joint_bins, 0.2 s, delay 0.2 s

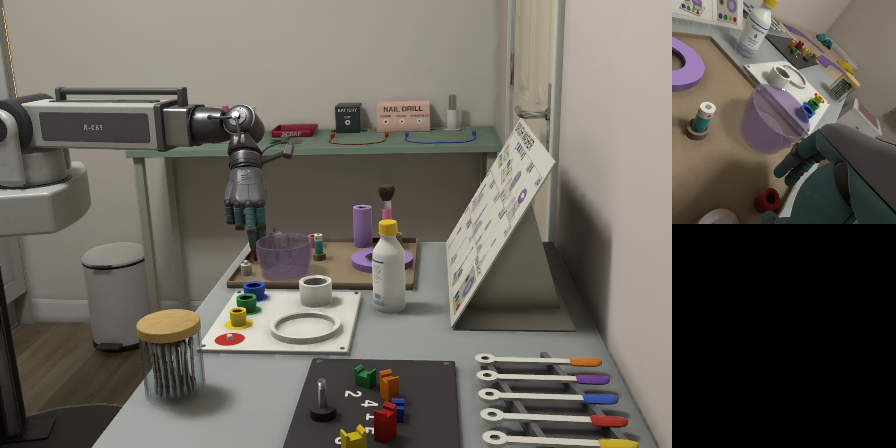R joints 25 89 35 -35 -77 73, 525 -326 47, 0 0 -100, -6 -100 0, 35, tips 14 23 122, 23 72 123, 6 72 123, -9 31 78, -18 32 70. Torso joints 595. Base. Camera 495 -1719 466, 13 95 -28, 99 -14 -4

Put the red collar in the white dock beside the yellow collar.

128 127 128 128 129 129 95 128 128 128 128 128 128 128 128 128 128 128 128 128 128 128 128 128 128 128
